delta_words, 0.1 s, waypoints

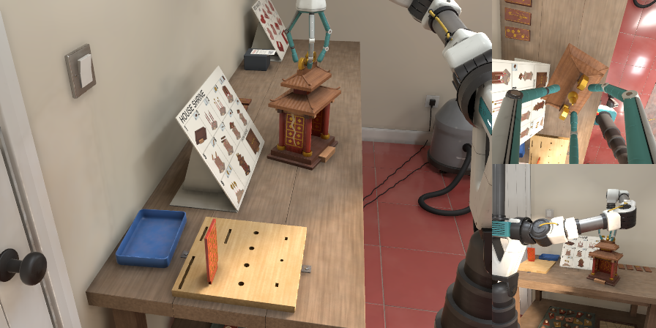R 179 437 1413, 0 100 0, 85 0 -52, 67, tips 0 -40 200, 35 20 200, -35 20 200. Base. Camera 724, -1 49 87, 100 2 0

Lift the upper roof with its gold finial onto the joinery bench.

R down 16 tipaway 0 open 1t500500500i500500500m500500500 B500500500
